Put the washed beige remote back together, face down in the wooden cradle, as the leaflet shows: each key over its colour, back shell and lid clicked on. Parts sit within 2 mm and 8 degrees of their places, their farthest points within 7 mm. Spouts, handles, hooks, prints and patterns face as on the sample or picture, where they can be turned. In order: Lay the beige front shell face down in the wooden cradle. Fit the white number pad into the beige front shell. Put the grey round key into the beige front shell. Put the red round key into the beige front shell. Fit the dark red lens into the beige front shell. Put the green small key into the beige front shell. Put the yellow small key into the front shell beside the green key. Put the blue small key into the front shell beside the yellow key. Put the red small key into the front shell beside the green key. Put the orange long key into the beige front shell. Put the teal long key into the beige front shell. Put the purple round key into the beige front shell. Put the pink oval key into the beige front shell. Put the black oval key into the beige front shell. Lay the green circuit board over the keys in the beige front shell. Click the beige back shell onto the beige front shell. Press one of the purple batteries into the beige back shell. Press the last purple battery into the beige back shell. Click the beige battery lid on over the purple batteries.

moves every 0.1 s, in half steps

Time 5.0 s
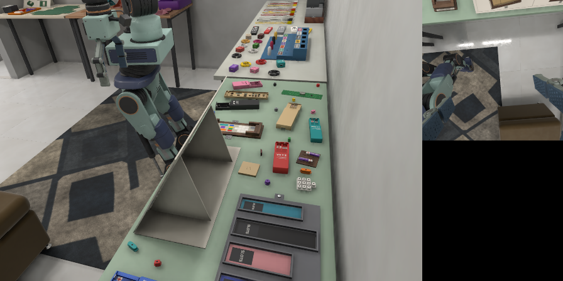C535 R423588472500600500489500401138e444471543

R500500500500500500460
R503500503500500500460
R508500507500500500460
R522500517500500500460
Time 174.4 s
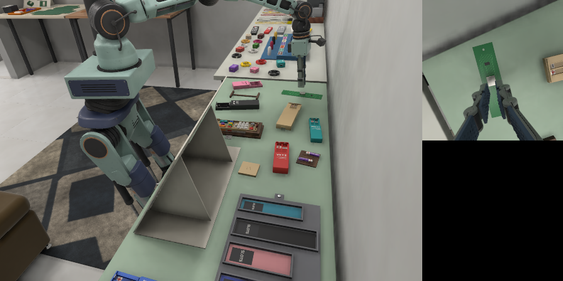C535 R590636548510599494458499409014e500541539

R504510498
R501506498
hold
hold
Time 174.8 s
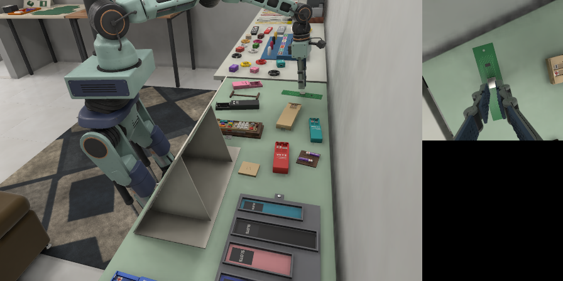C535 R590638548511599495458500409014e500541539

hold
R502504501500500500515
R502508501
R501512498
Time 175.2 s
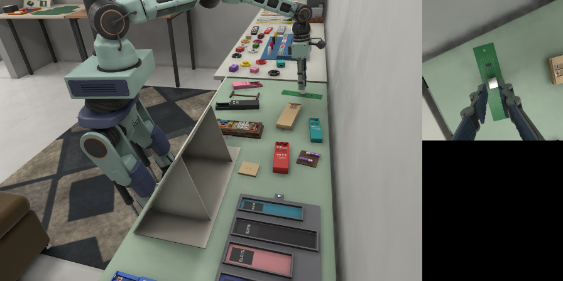C535 R590639548511599495458500409028e500542539

R501512498
R501514498500498500500
R501516498
R503516500
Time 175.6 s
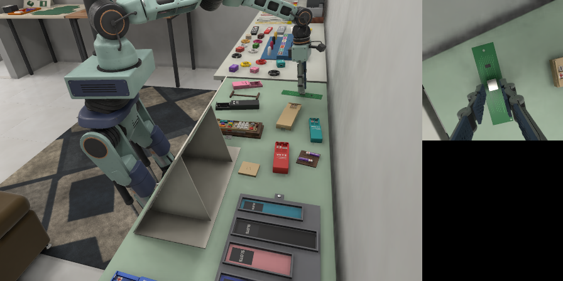C535 R590642548511599495458500409029e500545539

R503516500
R501512498
R501510498
R502506501
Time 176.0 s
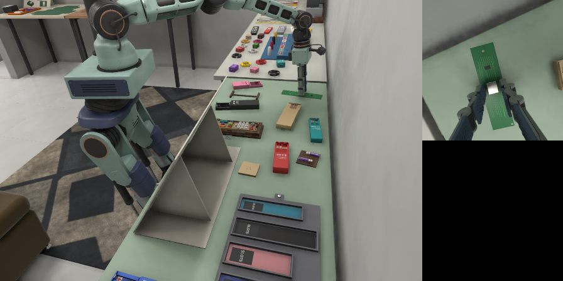C535 R591644548511599495458500409029e501547538

hold
hold
hold
R500500500500500500484
hold
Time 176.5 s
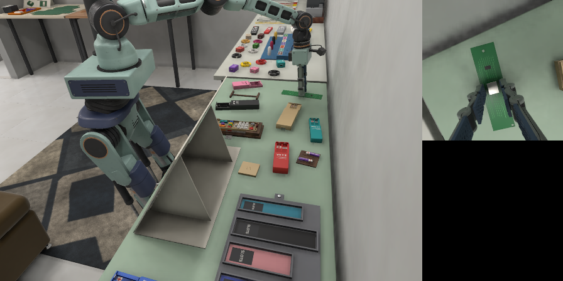C535 R591645548511599495458500409028e501548538

hold
hold
hold
hold
R500500500500500500494
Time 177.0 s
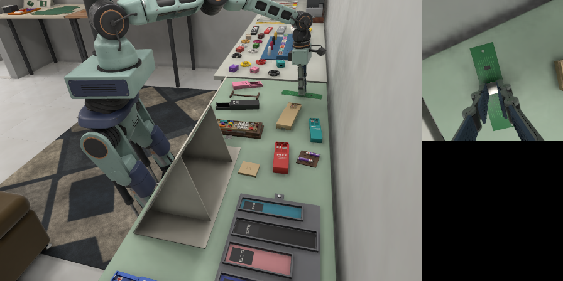C535 R591645548511599495458500409018e501548538

hold
hold
hold
hold
R500486500
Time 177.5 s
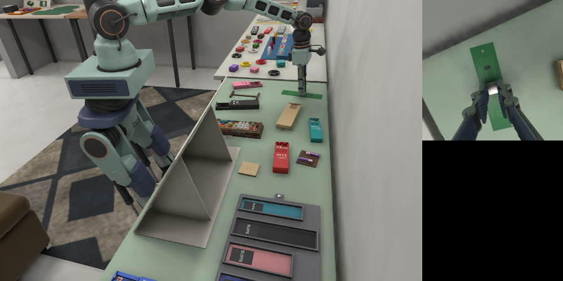C535 R591645548511599495458500409017e501548538

R500472500
R500456500
R497450497
R484452488
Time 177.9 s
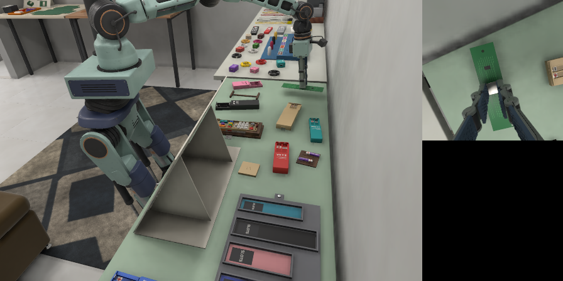C535 R590635548511599495458500409017e500541539

R469464475
R448482457500498500500e467416519
R427494441499494502500e459410517
R412500428499494502500e459410504
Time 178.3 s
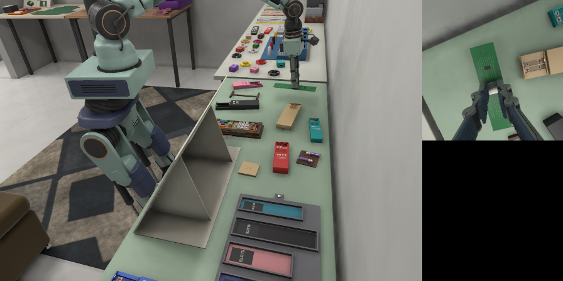C535 R578631537512599495461500408017e493523542

R404500421499496502500
R400502420499496502500
R400502420497494503500
R400502417499494504500
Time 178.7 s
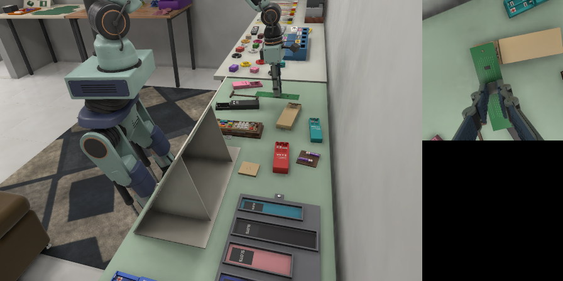C535 R556632520512599496465500406017e485504538

R403500420499496504500
R403500420500496503500
R401502419500496503500
R403502420500494503500
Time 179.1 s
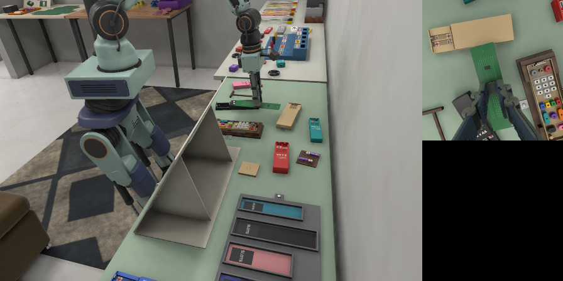C535 R537631505512599496468500405017e480491525

R406500423499494502500
R409500425499496502500
R416502432500496503500
R440506450
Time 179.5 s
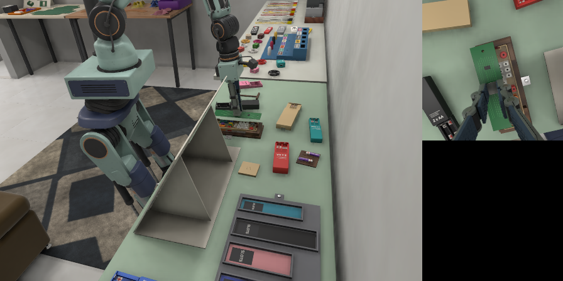C535 R517632489512599497472500404017e475483508

R463508470499498502500
R481510486
R492510493
R500508497
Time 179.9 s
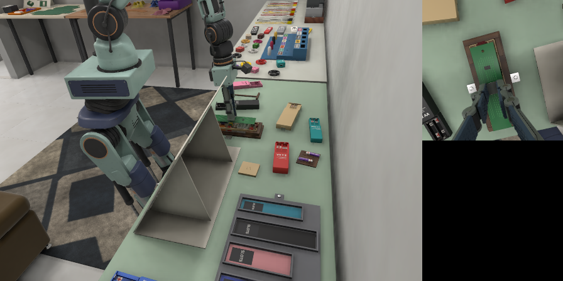C535 R512634484511599496473499404017e475482502

R502504501
hold
hold
hold
R500508500
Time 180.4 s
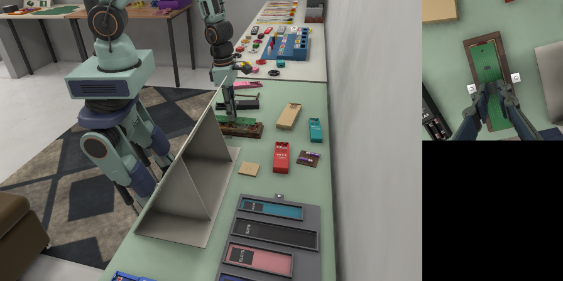C535 R512634485511599496473499404017e476483502

R500514500501500498500
R501514498
R498510499
R500508500
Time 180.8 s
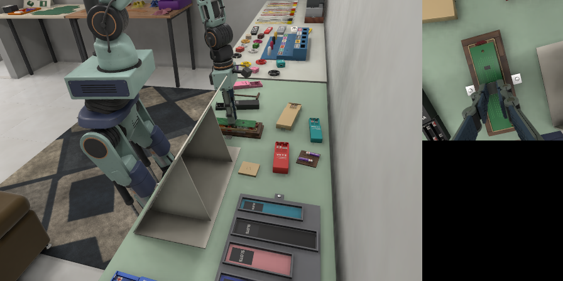C535 R512637484512599497473500404017e478484499

R500508500
R501506498
R500504500
hold
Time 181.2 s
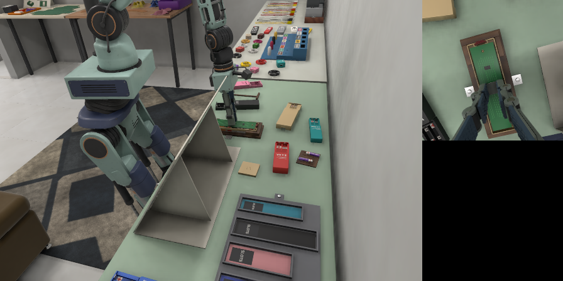C535 R512638484511599497472500404017e479485498

hold
R500502500500500500510
R500502500500500500504
hold
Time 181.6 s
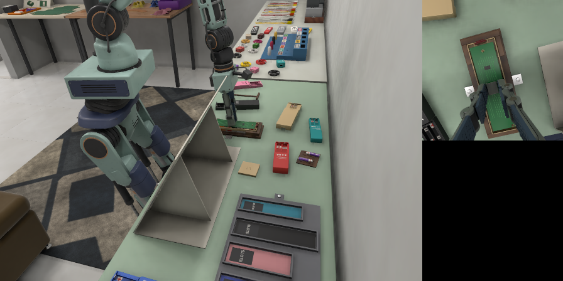C535 R512638485511599497473500404023e479485498

hold
hold
hold
R500494500500500500540
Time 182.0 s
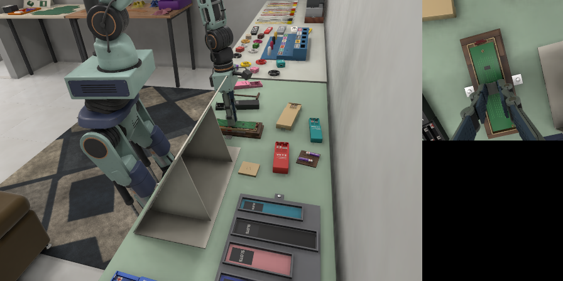C535 R512638484511599497473500404022e479485498

R500486500500500500540
R500478500500502500540
R502474501500504500540
R512476505502510501531e488492535
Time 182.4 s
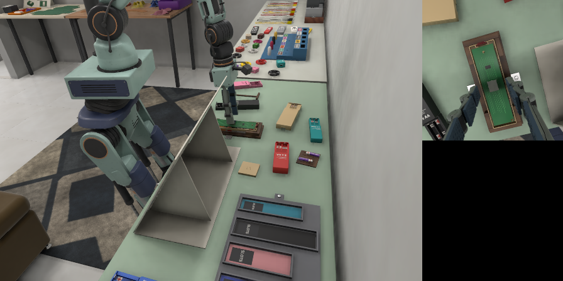C535 R512633485511599497470500405060e476483501

R526484507504520501500e499502544
R546492514504540501500e514518557
R565498520506558502500e527532569
R580500524507570504500
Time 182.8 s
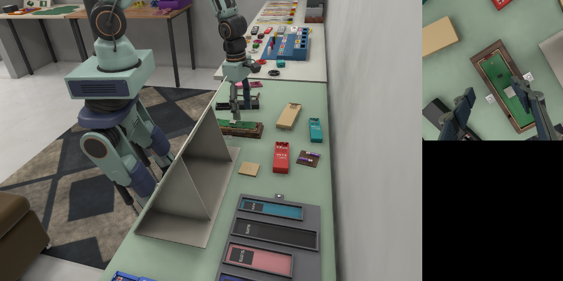C535 R524632488509600498440503420070e478486513

R587502528507576504500
R587500528506578502500
R587500528506578502500
R588500527506580502500
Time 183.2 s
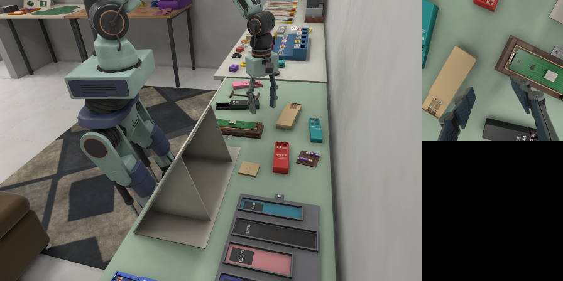C535 R543632494504600498406503467070e486499528

R587502525506580502500
R584502526504578501500
R584502526503576503500
R569504521503562503500
